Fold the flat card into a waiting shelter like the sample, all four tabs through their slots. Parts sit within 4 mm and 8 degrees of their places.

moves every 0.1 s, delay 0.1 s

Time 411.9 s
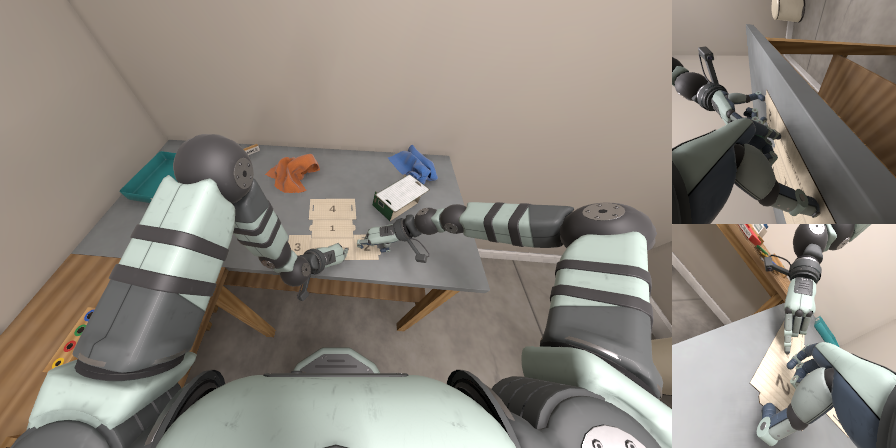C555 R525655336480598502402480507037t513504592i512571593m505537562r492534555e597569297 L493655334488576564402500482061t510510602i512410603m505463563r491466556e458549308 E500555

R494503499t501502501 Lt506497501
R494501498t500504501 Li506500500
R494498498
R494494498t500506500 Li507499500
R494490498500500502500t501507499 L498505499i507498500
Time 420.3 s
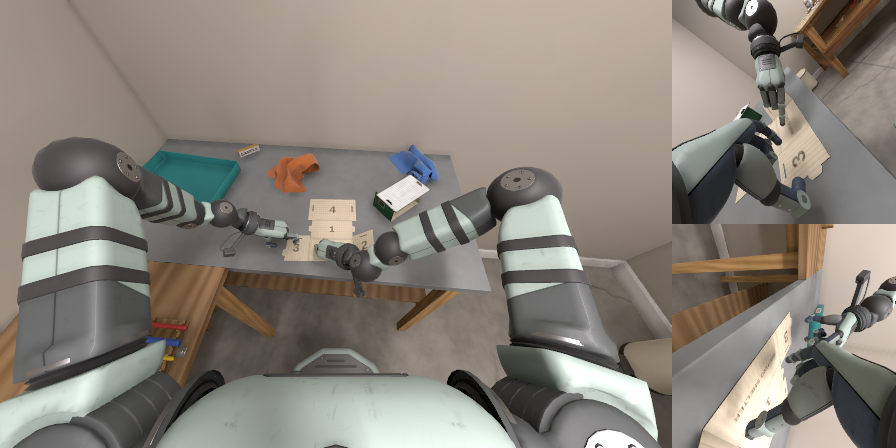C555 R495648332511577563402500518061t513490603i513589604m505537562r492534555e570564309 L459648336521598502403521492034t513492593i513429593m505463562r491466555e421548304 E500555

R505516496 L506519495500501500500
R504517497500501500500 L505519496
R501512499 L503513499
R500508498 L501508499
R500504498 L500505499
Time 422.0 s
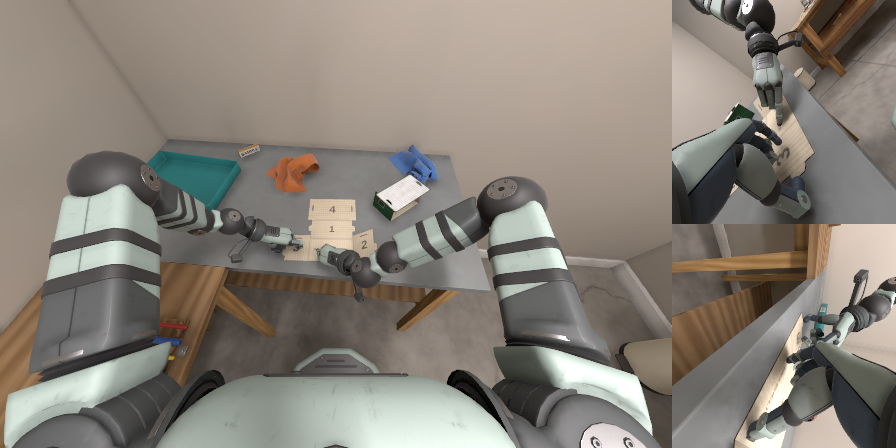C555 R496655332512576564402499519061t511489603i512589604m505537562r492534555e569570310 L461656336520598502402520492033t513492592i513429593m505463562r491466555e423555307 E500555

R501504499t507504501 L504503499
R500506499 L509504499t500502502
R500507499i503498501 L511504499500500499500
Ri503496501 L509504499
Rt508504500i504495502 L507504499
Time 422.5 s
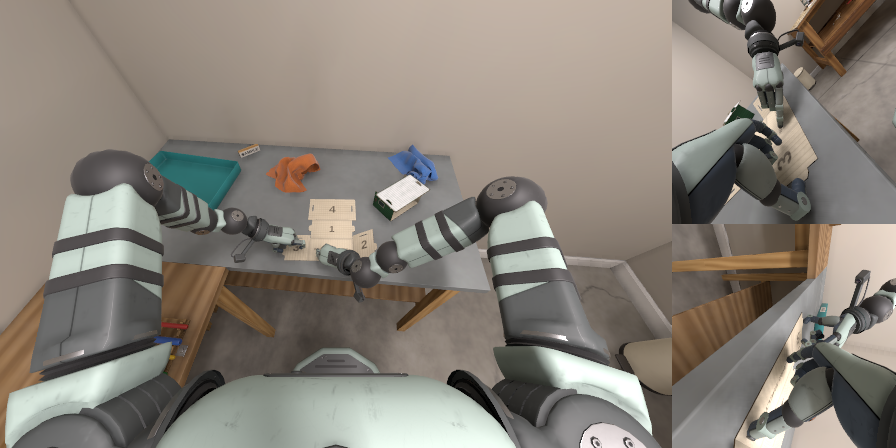C555 R496655333512576564402499519061t511490603i512590603m505537562r492534555e569570311 L463655336519598502402519492036t512495593i513429593m505463562r491466555e424555308 E500555

Rt509504500i504493502 L507504499
Ri504492503 L507502499t501498501
Rt507503501i505491503 L506500499t501496501
Rt510503501i505490503 L506497499t501495500
Rt504504501i505490503 L506493498t501494499
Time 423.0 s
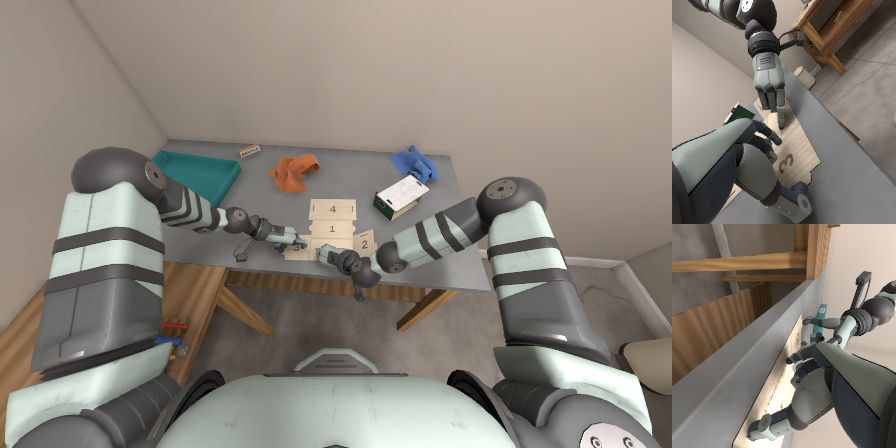C555 R495655333511576564402498518060t511489602i512586604m505537562r492534555e570570310 L464655336519598502402519492038t512497594i513429593m505463562r491466555e425554308 E500555

Rt503505501i505490503 L506488498500499498500
Rt501505501i505489503 L507485499500497499500t502493498
Rt504504501 L509483500500494499500t502492497
L511482501500491499500
Rt501503501i506494502 L513481501500488499500t502493497
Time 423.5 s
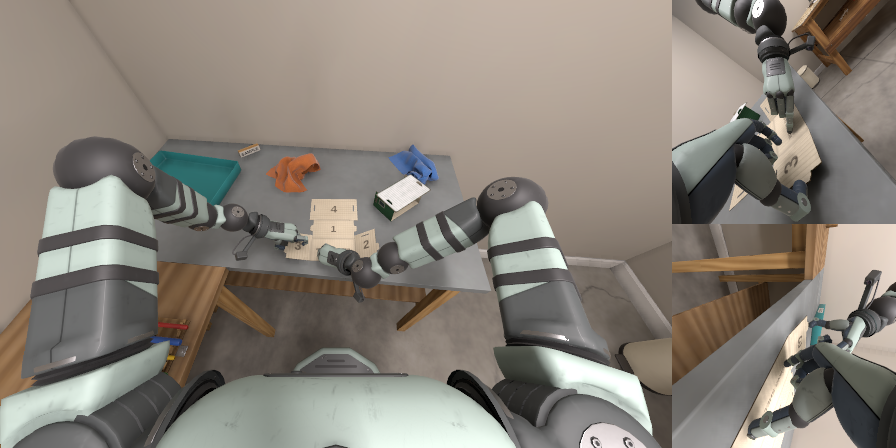C555 R495654332510576564402497519056t512491602i512581606m505537562r492534555e570570310 L466648336520598503403520486035t512494593i513429593m505463562r491466555e425546305 E500555

Rt503503501i506495501 L515482501500487499500
Rt505503501 L518484502500486499500
Ri507496501 L520486502499484499500t503497499
Rt504503500i507496501 L521488503499483499500t503498500
Rt502503500i507496501 L520491503500483500500t503500501
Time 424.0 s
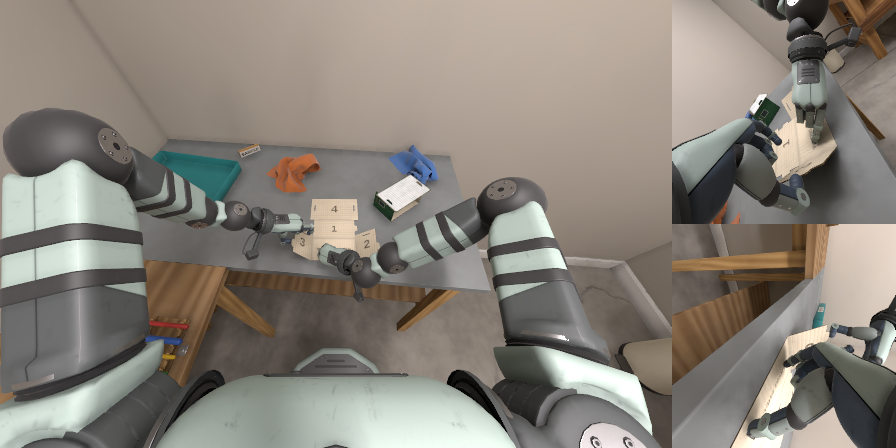C555 R496654333511576564402498519056t512491602i512581606m505537562r492534555e570570311 L473639338519598508410520461030t513488590i513429593m505463562r491466555e429536302 E500555

Rt505502500 L520493502501484500500t503501501
L519495501500485499500t503502501
Rt504502501 L513498501500489499500
Rt501502501i507494502 L506499500t502503502
Rt505502501 Lt501504502
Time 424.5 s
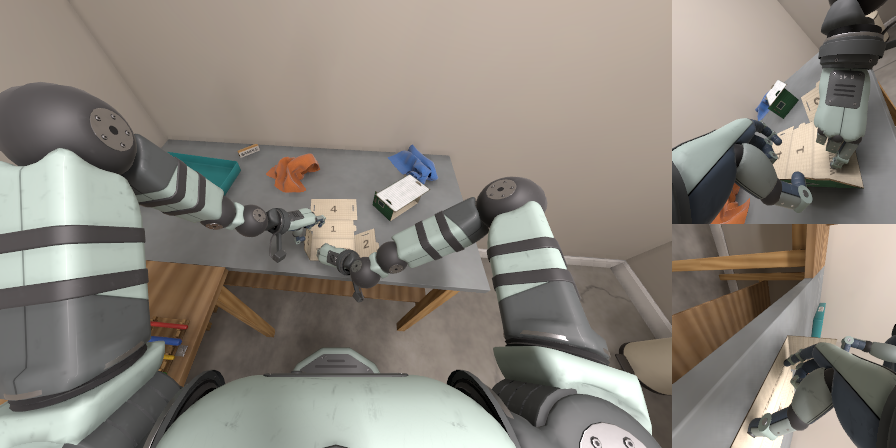C555 R495654333511576564402498519055t512492602i513582605m505537562r492534555e569570310 L480635339516598513422521441030t517489591i513429593m505463562r491466555e435531300 E500555

Rt504502500i507493502
Lt500504501
Rt503502500 L500502499t500504501
Rt502502500
L500502499t501504501
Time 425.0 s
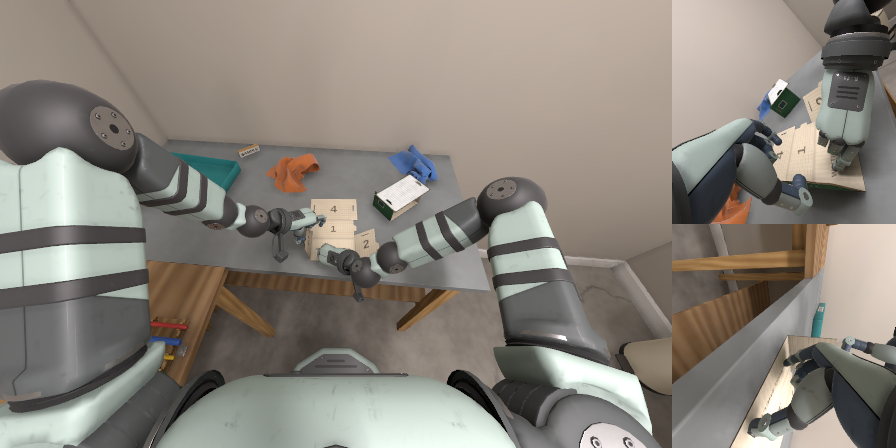C555 R495654333511576564402498519055t512492602i513582606m505537562r492534555e569570310 L480635339516598513422521441033t515492592i513429593m505463562r491466555e435531300 E500555

Rt505502501
Rt505502501
Rt502502501
Rt503502500
Rt505502500
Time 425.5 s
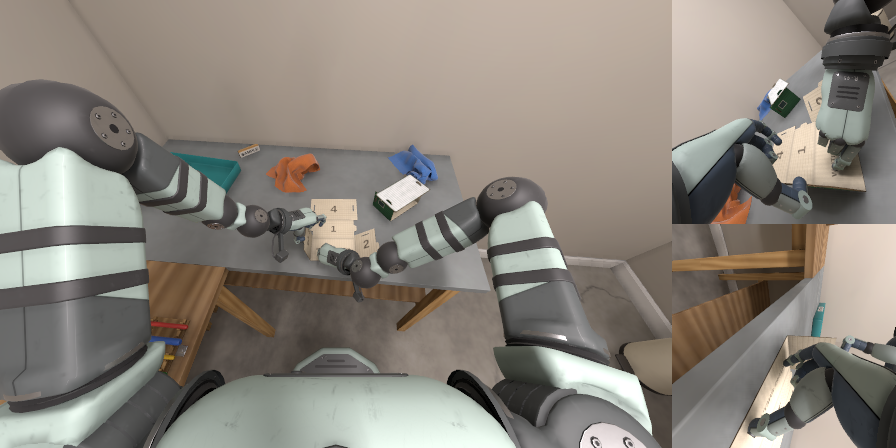C555 R495654333511576564402498520055t511492603i513582606m505537562r492534555e569570310 L480635339516598513422521441035t514493592i513429593m505463562r491466555e435531300 E500555

Rt506501500 Lt502502501
Ri507494501
Rt505502500 Lt502501501
hold
hold
Ri506494502
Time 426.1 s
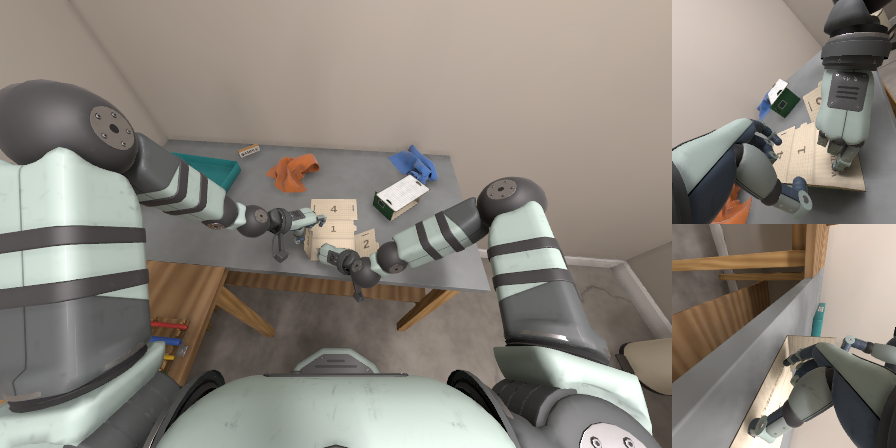C555 R495654333511576564402498519055t512492602i513582605m505537562r492534555e569570310 L480635339516598513422521441034t514493592i513429593m505463562r491466555e435531300 E500555

Ri506493502 L497499501500497500500
L488491507498491501500
L484485516497485503500t499497499i500502498
L490490526496483504500t497493498i500504498
Ri506493502 L499498537495483505500
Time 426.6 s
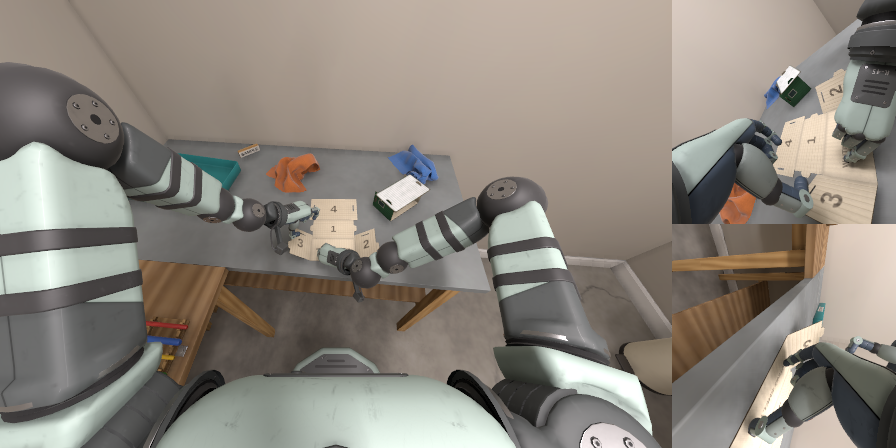C555 R495654333511576564402498519055t512492602i513582606m505537562r492534555e569570310 L476631346510599511434515427031t515491592i513431592m505463562r491466555e438526297 E500555

L506504548493483506500t498497500
L508506555492484506500t499499499
L510508557492485505500t500496499i500504499
L510509553492485504500t501490498i501510498m500500498r500500498
Rt505501501i506494501 L510510545493486503500t500501500i500500501m500500499r500500499
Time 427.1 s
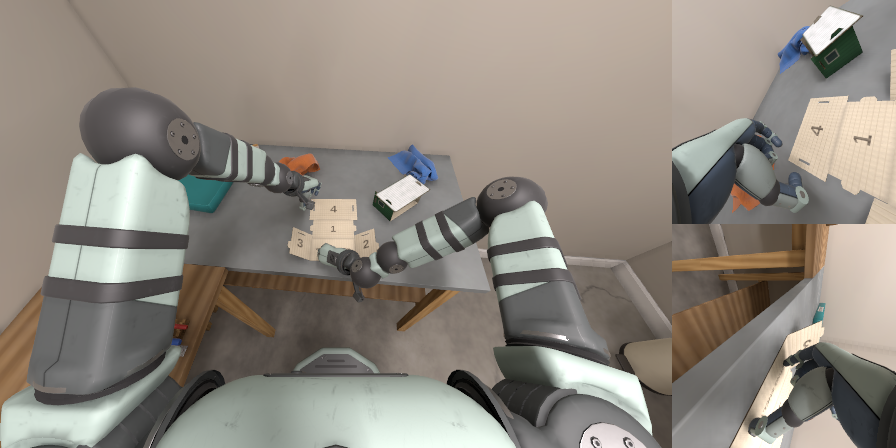C555 R495654332511576564402498519055t512492602i513582606m505537562r492534555e569570310 L479635373499600498457497410022t513484590i514437591m505463562r491466555e452537304 E500555

L512513536494487503500t500503500i499497501m500500501r500500501
Ri506495501 L514518527495489502500i499495501m500500501r500500501
L518523519496490501500t500502500
L521529513497490501500
L520529508498492501500
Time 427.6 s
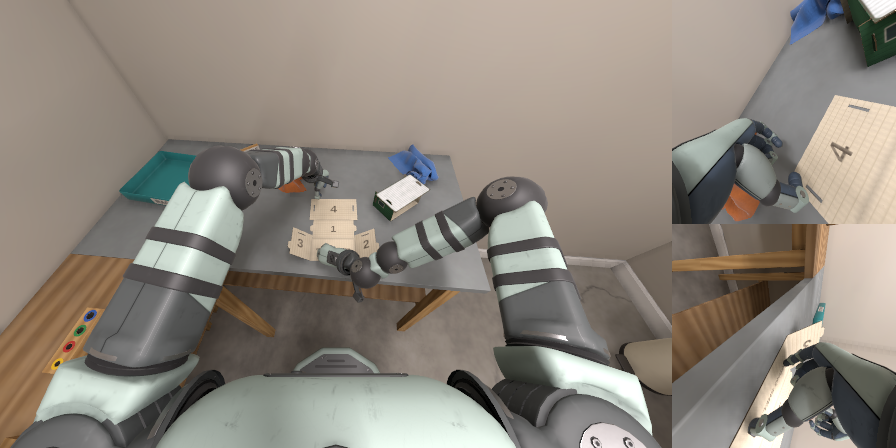C555 R495654332511576564402498519055t512492603i513582606m505537562r492534555e569570310 L488646386497599487476486404026t513487591i513434592m505463562r491466555e463559309 E500555

L511517504500496500500
L503505501
hold
hold
hold
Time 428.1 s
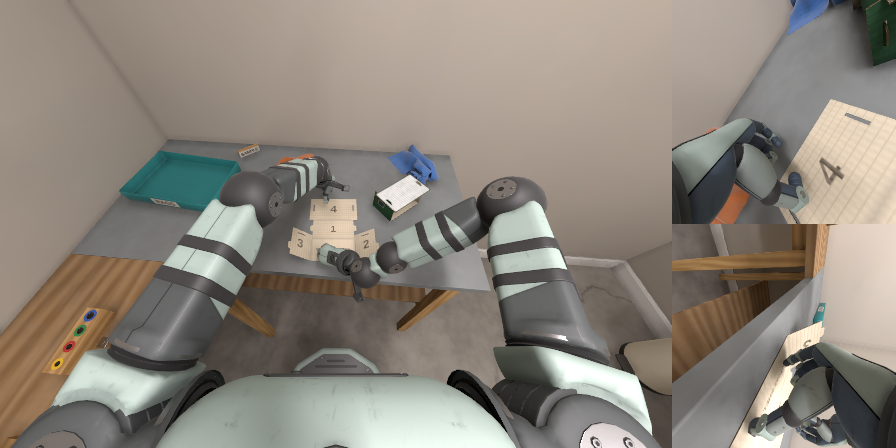C555 R495654332511576564402498519054t512492603i513582606m505537562r492534555e569570310 L491650387497599487480486403026t513487591i513434592m505463562r491466555e465566309 E500555

Ri506494502
L498500500
hold
Ri506494501 L498500500
Ri506495501
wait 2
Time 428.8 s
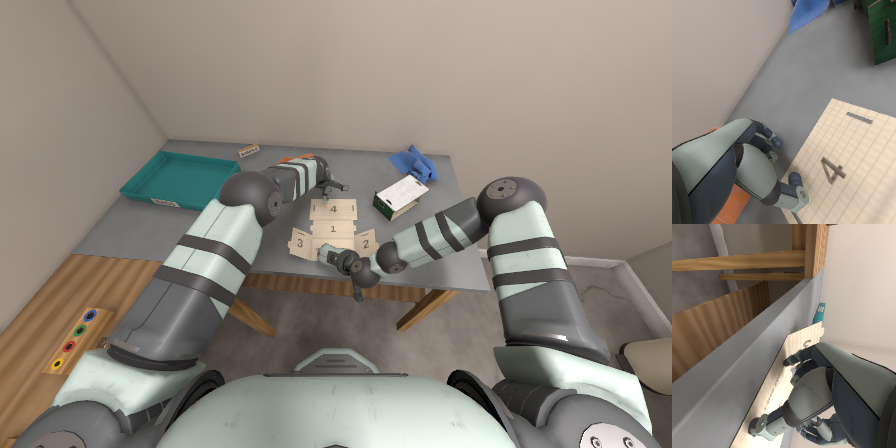C555 R495654332511576564402498519055t512492603i513582605m505537562r492534555e569570310 L490650388497599487480486403026t513487591i513434592m505463562r491466555e465566309 E500555

Ri506495501
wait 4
Ri506494502
hold
Ri505493502
hold
hold
hold
L500509498500501500500
Ri506494501 L499517497500502500500
L499517497
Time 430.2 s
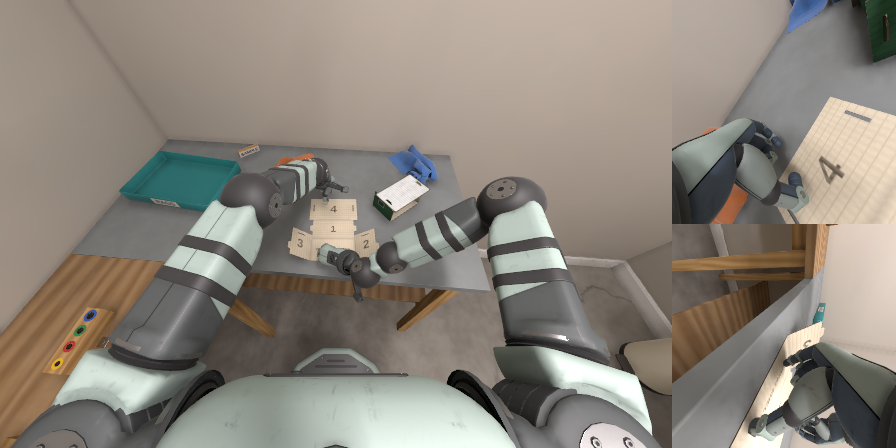C555 R495654332511576564402498519054t512492603i513582606m505537562r492534555e569570310 L490654387497599487478486403026t513487591i513434592m505463562r491466555e465568310 E500555

L499512499
L500508499
L500505499
hold
Ri505493502
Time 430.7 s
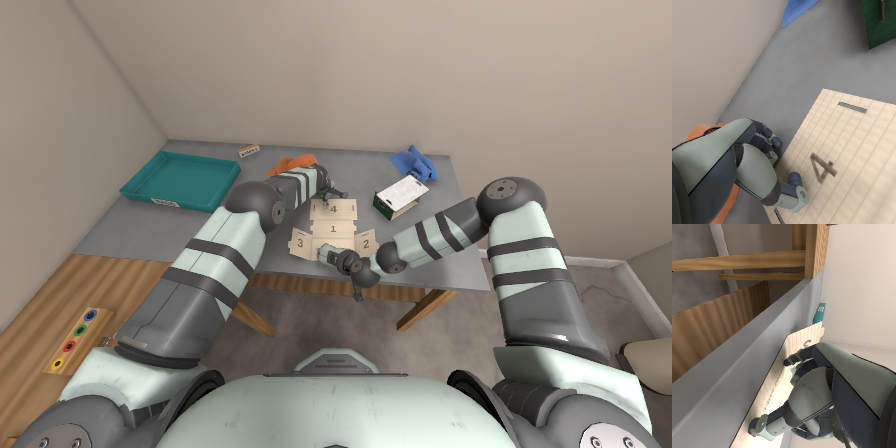C555 R495654333511576564402498519055t512492603i513582606m505537562r492534555e569570310 L490657387497599488478487403025t513487591i513436590m505463562r491466555e465572310 E500555

hold
Li499498502
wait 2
Li499497502
hold
Li499496502
hold
Ri506494501
Li499496502
hold
Li499495502
hold
Ri506493502
Li499495502
R503507498 L500504494i499494502
R503505498 L500503490
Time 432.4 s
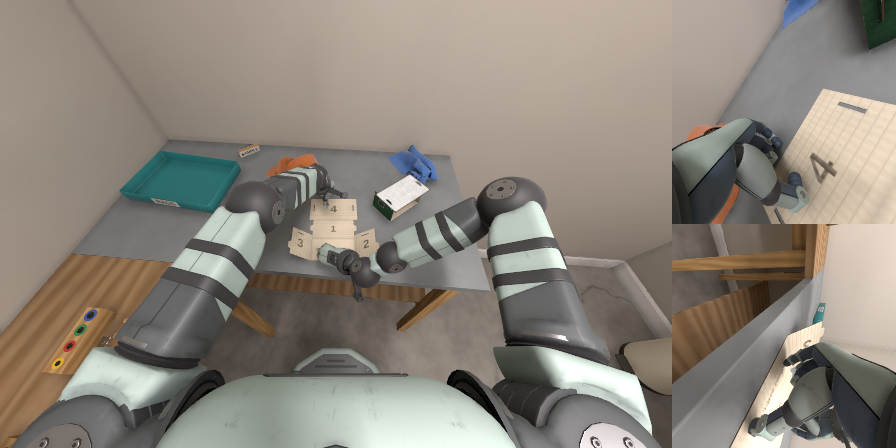C555 R495654333511576564402498519054t512492603i513582606m505537562r492534555e569570310 L490657387497599488478488403025t513487591i513435591m505463562r491466555e465571310 E500555

R502505498 L500503489
L500504489
L500504490498501500500i500501502
Ri504492502 L500503492i500503502
L500501493i500505502
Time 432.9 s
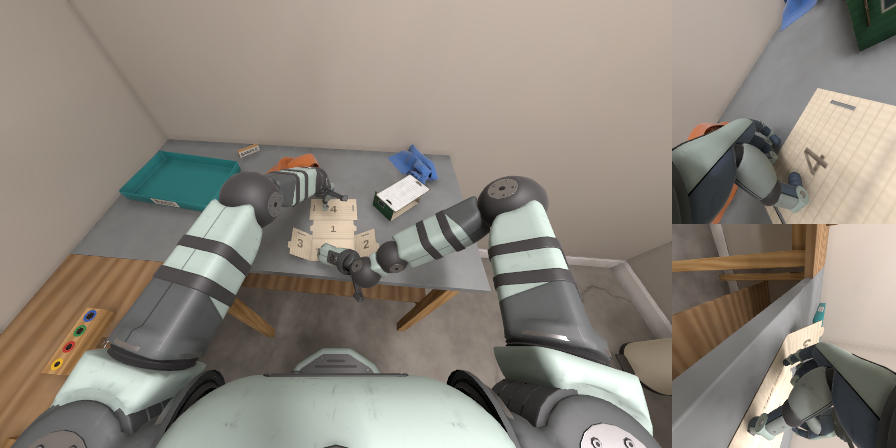C555 R495654332511576564402498519054t513493603i514582606m505537562r492534555e569569310 L490656384497599488478488403029t513487590i512428592m505463562r491466555e464566309 E500555

L500500494i501505501
Ri504493501 L500497496i501505500
Ri504494501 L499494497i501505499
L499489496i501506498
L500486495i501507498
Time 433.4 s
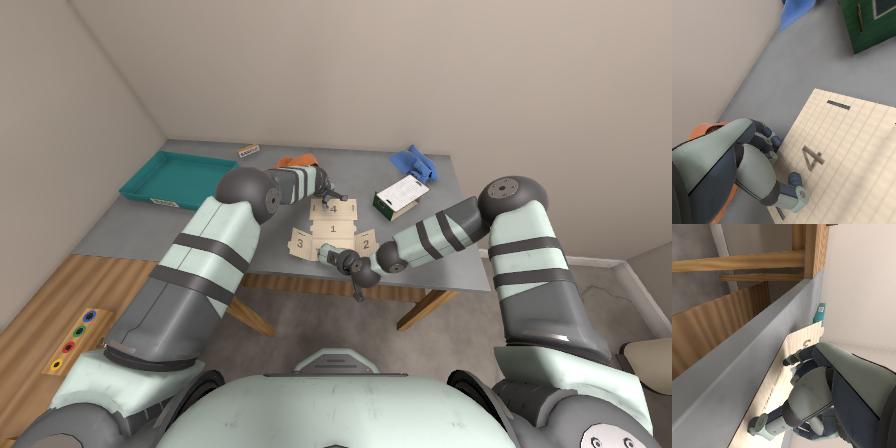C555 R495654332511576564402498519054t513492603i514582606m505537562r492534555e569569309 L490654382497599487478487403028t513487591i513431593m505463562r491466555e464562308 E500555

Ri503494501 L500484493
L500481490i501508498
L500480486i501508497
L500479483i501509497
L499481481499501501500i501508498
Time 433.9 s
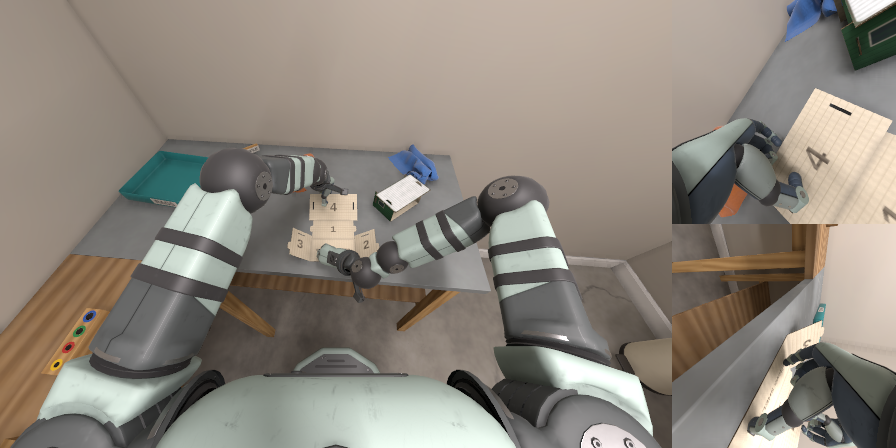C555 R495654332511576564402498519054t513492603i514582605m505537562r492534555e569569309 L490644379497599488478487403027t513487591i513432591m505463562r491466555e464550306 E500555

Ri503493502 L499484481i501508499
L501486495
Ri502492502 L501489513
L499497521i500501500
Ri502493501 L495507516i499497501
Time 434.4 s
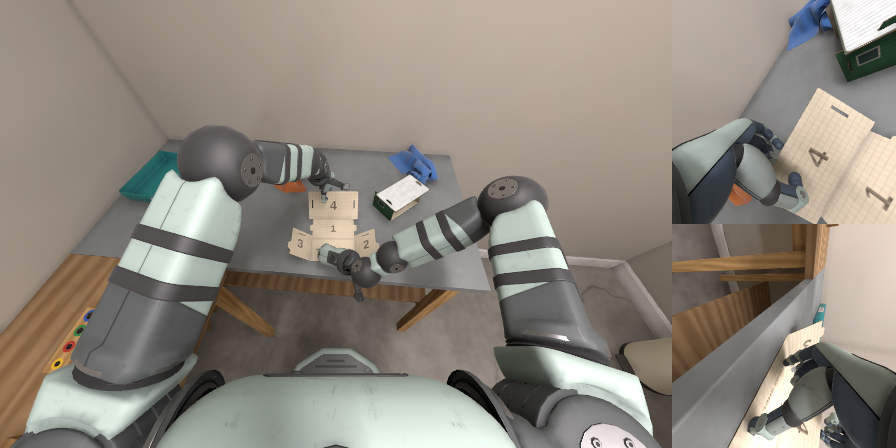C555 R495654332511576564402498519054t512493603i513582606m505537562r492534555e569569310 L490636379496599487477486404023t513487590i514440590m505463562r491466555e464547306 E500555

Ri503494501 L495508508i499495501
Li499495501
hold
hold
hold
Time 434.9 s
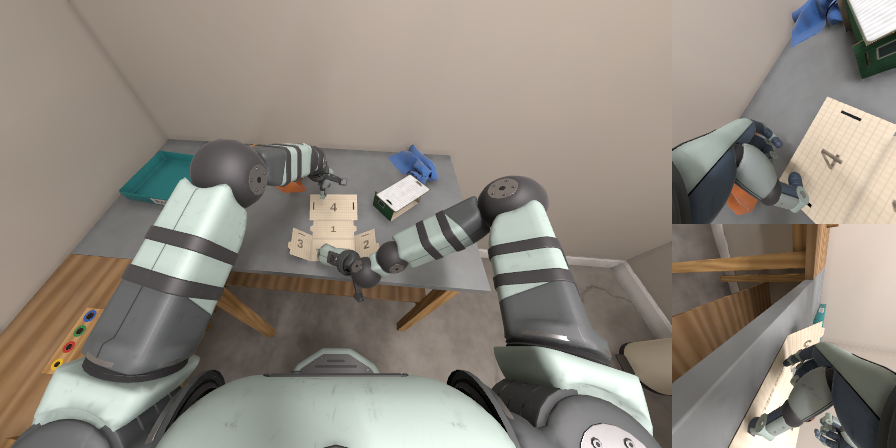C555 R495654332511576564402498519054t512492603i513582606m505537562r492534555e569569310 L489639382496599487477486404026t513487591i513435591m505463562r491466555e463550307 E500555

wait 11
Li500499501
Lt501503505i500495507m500500508r500501503
Lt501510512i501486513m499490528r500501518
Lt501518513i502480511m498466540r498481541
Lt501520507i504483505m499454533r498451543
Lt499513502i503492501m499460516r498448529
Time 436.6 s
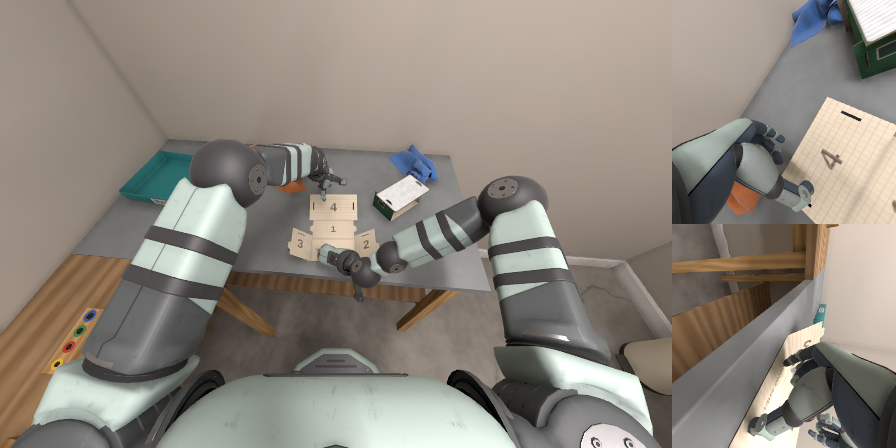C555 R495654332511576564402498519054t512492603i513582606m505537562r492534555e569569310 L489639382496599487477486404065t514503604i515414604m504437602r490452595e463550307 E500555

Li503497500m500477503r500463508
Lt498503500m500487500r500482499
Lm500493500r500491498
hold
hold
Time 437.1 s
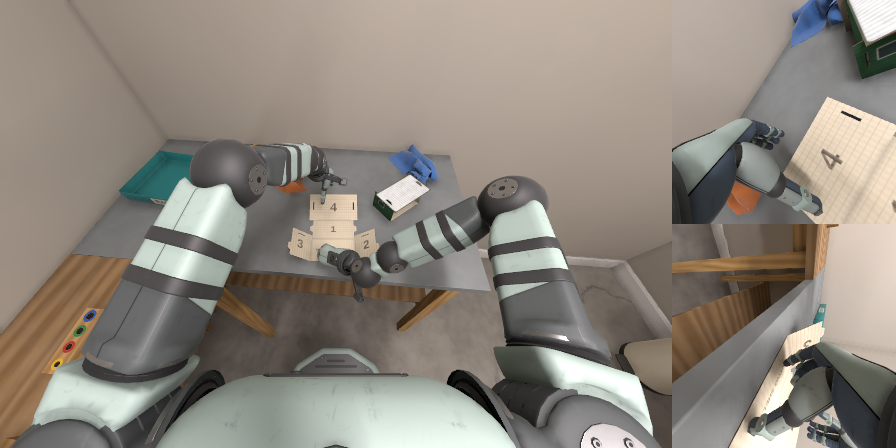C555 R495654332511576564402498519054t512492603i513582606m505537562r492534555e569569310 L489639382496599487477486404081t512510603i518411604m503411605r489411602e463550307 E500555

R502505499 L499519497500499500500
R502504499 L499534494
L500526488
L500503484
L499482479500501500500
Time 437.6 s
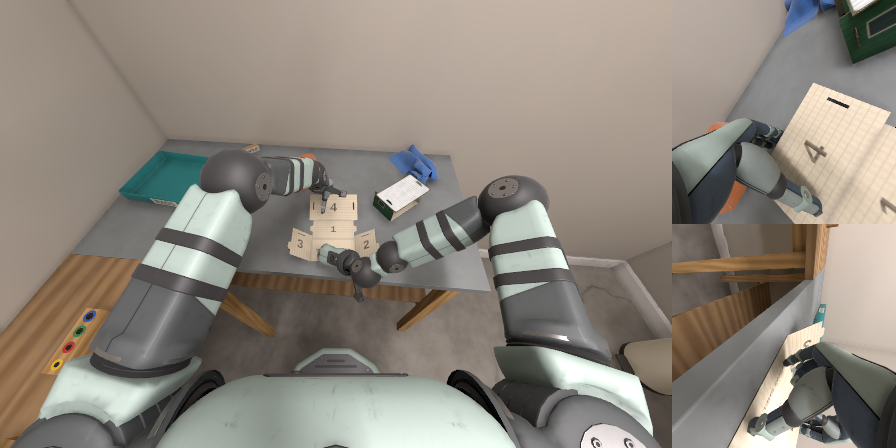C555 R495654332511576564402498518054t513492603i513582606m505537562r492534555e569569309 L489648378496599487478486403081t512511603i518411604m503410605r489410602e464553307 E500555

L498469477500502500500
L497465473500505500500
L496466470500509500500
L495467465499512500500i500502501
L494469460499513500500i500503501
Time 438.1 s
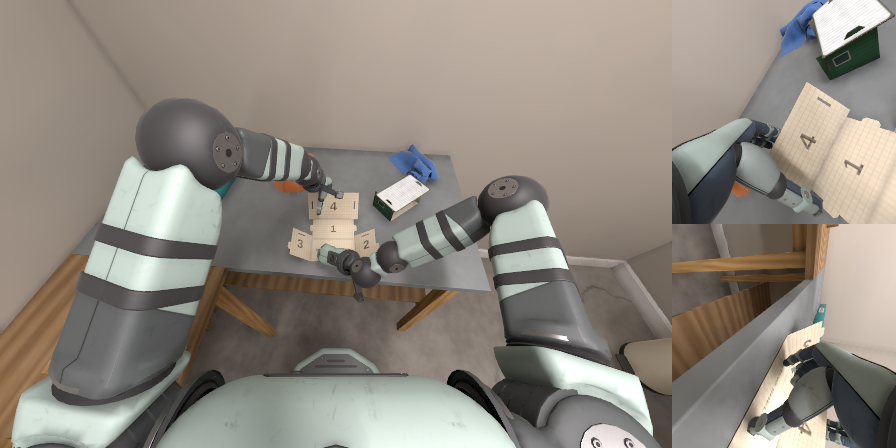C555 R495654332511576564402498519054t513493603i513582606m505537562r492534555e569569310 L487630363495599488467487407081t512511603i518410604m503410605r489410602e460531298 E500555

L494473457500515501500
L493478457500516501500
Ri503493502 L493485457499516500500
L493491457499516500500
Ri503493501 L494498459499517500500
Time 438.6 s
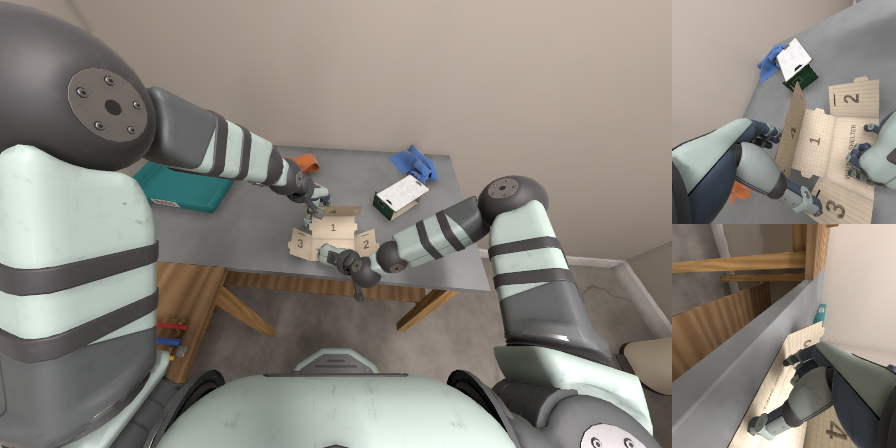C555 R495654332511576564402499519054t513493603i513582606m505537562r492534555e569569310 L484620341492599490442487420081t512511603i518411604m503410605r489410602e454515285 E500555

L494504462499516500500
Ri503495501 L495508468499513500500
L497510473500510500500i499500500
L499506484500506500500
L499502494
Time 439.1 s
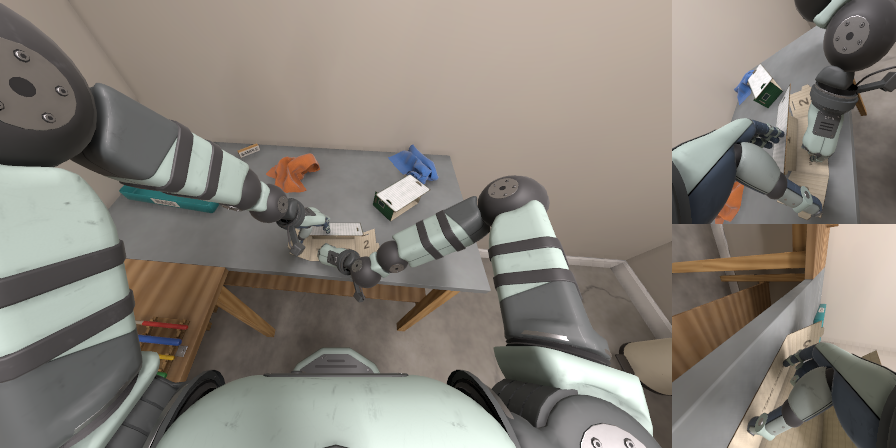C555 R495654332511576564402498519054t513493603i513581606m505537562r492534555e569569310 L482623325490599492426487434081t512511603i517411604m503410605r489410602e450513283 E500555

hold
Ri502496501
Li501501500
L500500500
L500499501i501500500
Ri503497501 L496488511496499495500
L490473524492498489500
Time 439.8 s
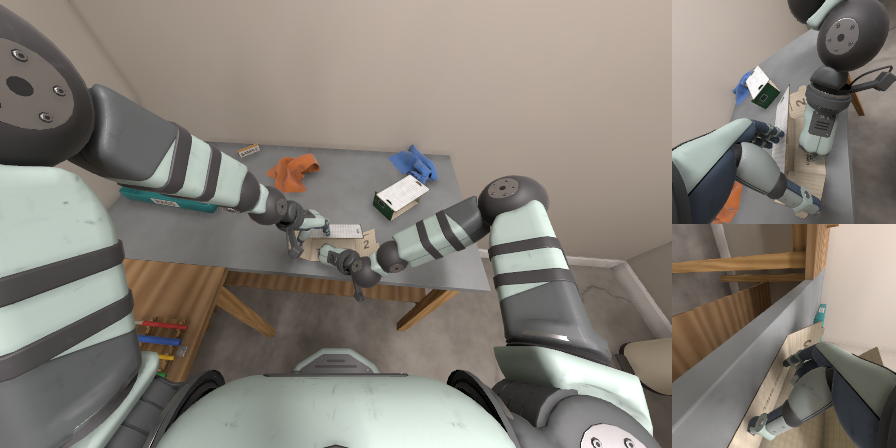C555 R495654332511576564402499519054t513493603i513581606m505537562r492534555e569569310 L482623326490599490425486435081t512511603i518411604m503410605r489410602e447513283 E500555

L483472528491498488500
Ri502497501 L479480525493499490500
Ri502498500 L479487521494499491500
Ri502499500 L479491520495499492500
Ri503500500 L475497523495499492500
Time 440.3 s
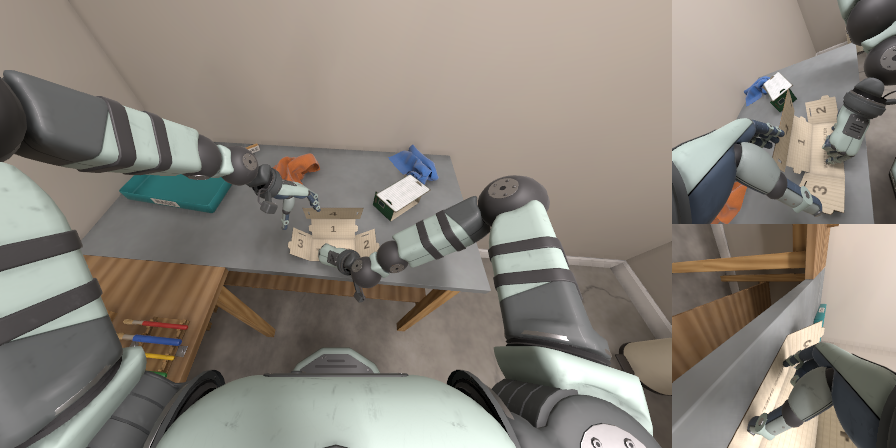C555 R495654332511576564402499519054t513493603i513581606m505537562r492534555e569569310 L473612339510597477425492434081t512511603i518411604m503410605r489410602e429517286 E500555

L472503526494500491500
L468509528493500490500
L467514528492499489500
L472517524492499489500
L480519519493499489500
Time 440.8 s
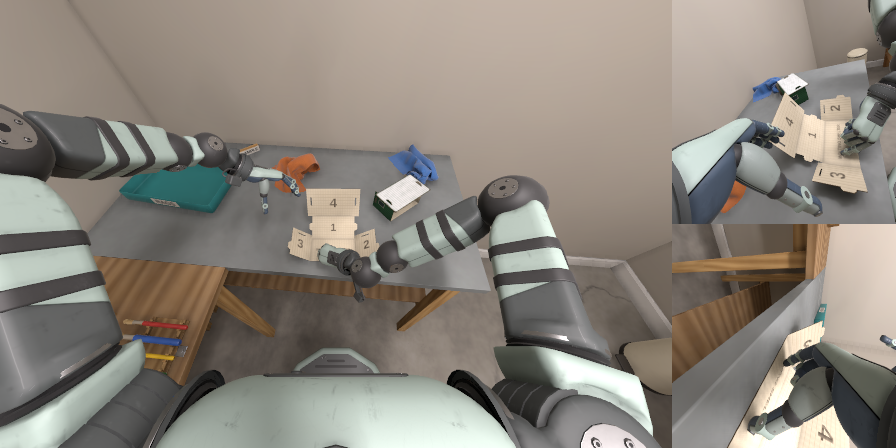C555 R496654332511576564402499519054t513493603i513582606m505537562r492534555e569569310 L458616352527590465425497434081t512511603i518411604m503410605r489410602e414538296 E500555

L489522514493499487500
L496526509492498485500
L499532506492497484500
L500536504492497483500
L500538503494497486500
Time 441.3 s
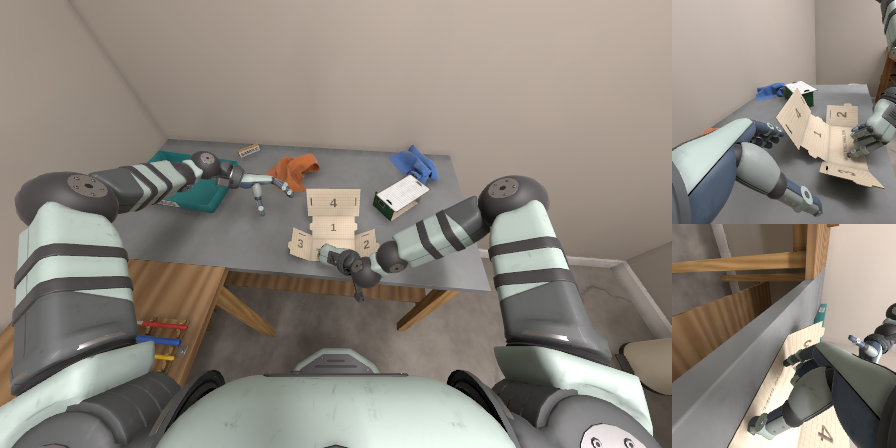C555 R496654332511576564402499519054t513493603i513582606m505537562r492534555e569569310 L454629358549574454427507432081t512511603i518411604m503410605r489410602e406570301 E500555

L501538501496497490500
L509534498498498494500
L516531495
L515519496
L507507497
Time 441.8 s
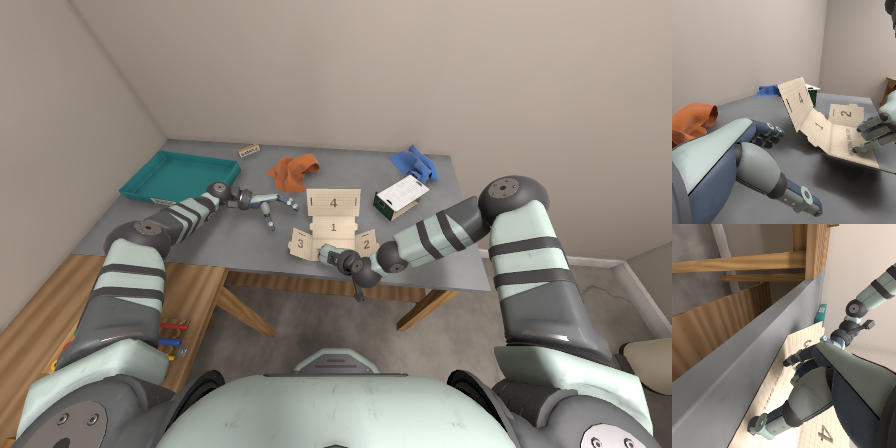C555 R496654332511576564402499519054t513493603i513581606m505537562r492534555e569569310 L458647358560564452430513430081t512511603i518411604m503410605r489410602e411590301 E500555

hold
hold
hold
hold
L502499499
hold
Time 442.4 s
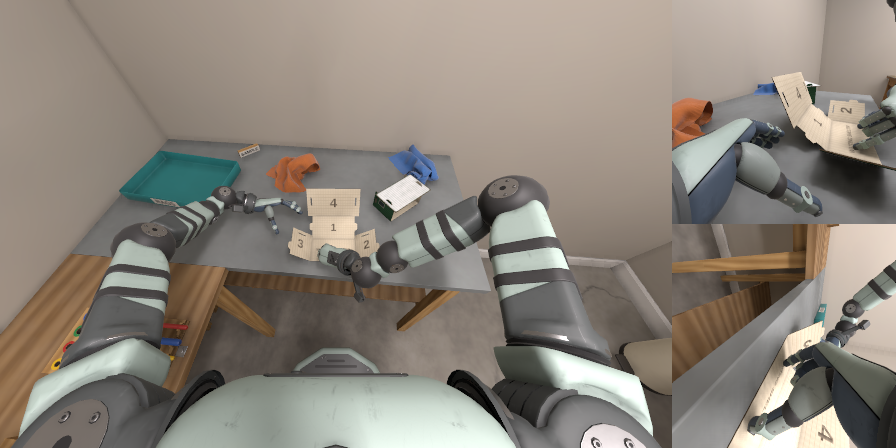C555 R496654332511576564402499519054t513493603i513582606m505537562r492534555e569569310 L459648358560564452430513429081t512511603i518411604m503410605r489410602e411589301 E500555

L502499499
hold
hold
Ri503499500
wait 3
Ri503498501
Ri503497501
hold
Ri503496501
hold
Ri503496501
Ri503495501
hold
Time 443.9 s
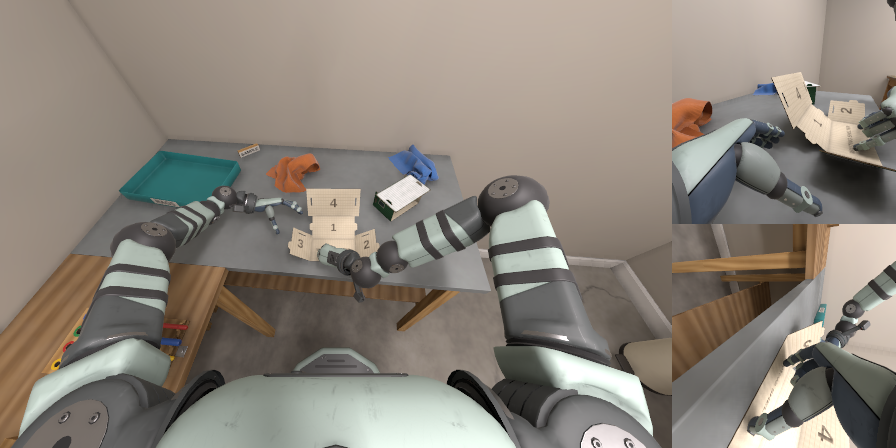C555 R496654332511576564402499519054t513492603i513581605m505537562r492534555e569569310 L459648358560564452430513429081t512511603i518411604m503410605r489410602e411589301 E500555

hold
Ri503494502
hold
L505501498
L519507497
L529510496500499500500
Ri503496501 L529508496
L521501494
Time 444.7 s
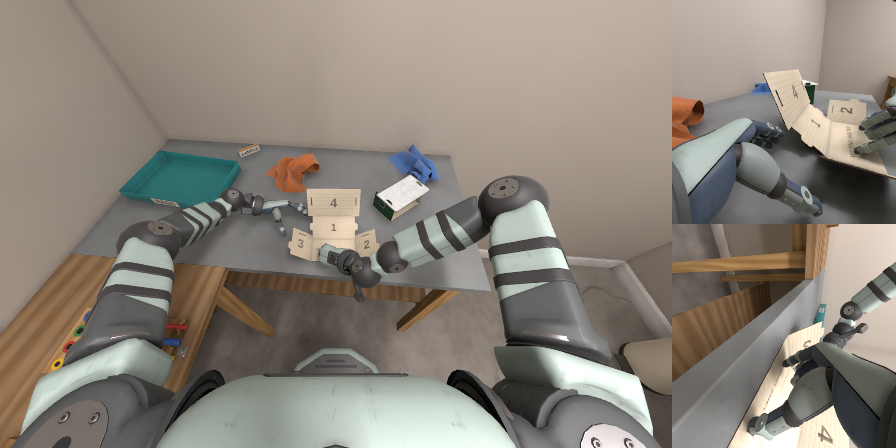C555 R495654332511576564402499519054t513492603i513580606m505537562r492534555e569569310 L467651357560564453431513429081t512511603i518411604m503410605r489410602e414589303 E500555

Ri503497501 L513493487
Ri503498500 L507487481
L506489479
Ri503499500 L508492481
L513492482
